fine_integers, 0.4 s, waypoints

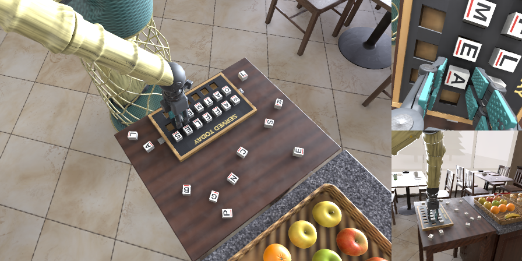R 570 -253 913, 0 0 -100, 95 -32 0, 41. Base. Camera 950 -596 1768, -31 35 -89, 80 60 -4
57044,-25337,91337,25469,18309,18,4051,0,0,0

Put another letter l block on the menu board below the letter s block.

54428,-28524,94337,23654,20595,59,4050,26,2,-4
